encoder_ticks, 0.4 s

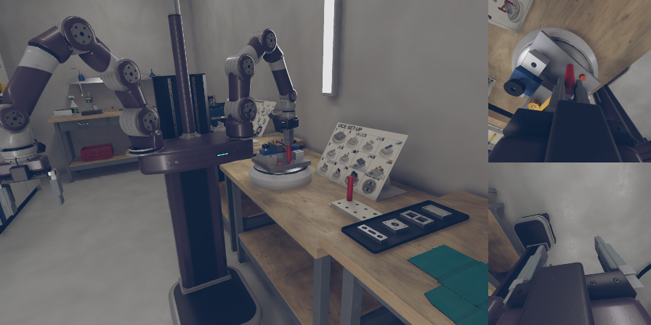R joints 54 14 24 104 0 38 -54, 268 -479 255, 0 0 -100, 0 -100 0, 94. L joints 110 4 38 110 -1 26 -80, -43 472 216, -1 1 -100, 49 -87 -1, 21. Torso joints 729. Base. Camera 1073 -214 537, -89 35 -30, 39 92 -6
2666,2210,2317,3233,2048,2481,1430,94,3297,2096,2484,3304,2041,2349,1141,21,729,0,0,2048

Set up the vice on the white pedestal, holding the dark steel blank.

2666,2210,2317,3233,2048,2481,1430,94,3298,2109,2494,3298,2041,2330,1140,0,729,0,0,2048
